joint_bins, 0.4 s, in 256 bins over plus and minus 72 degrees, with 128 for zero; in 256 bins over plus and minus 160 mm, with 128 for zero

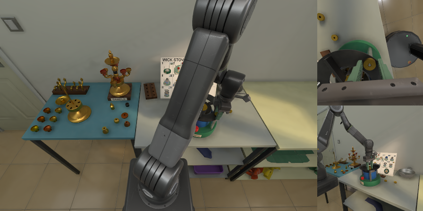R joints 35 38 96 0 45 65, 388 -315 972, 0 0 -100, -98 19 0, 38. Torso joints 535. Base. Head 0 48. Camera -90 -2 1575, 67 0 -74, 0 -100 0

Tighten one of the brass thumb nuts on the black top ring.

128 128 128 128 128 48 88 128 128 128 128 128 128
